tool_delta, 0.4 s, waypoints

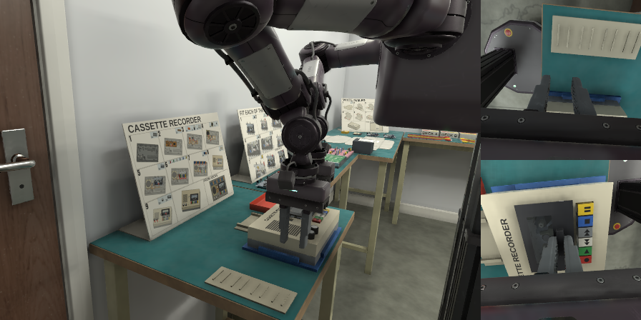R 194 317 808, 1 100 0, 87 -1 -49, 9. L 114 296 572, 0 100 0, -87 0 49, 29. Base. Camera 1183, 1 24 97, 100 -3 0

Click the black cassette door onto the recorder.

R500501506500499499491 L500500500500500500500
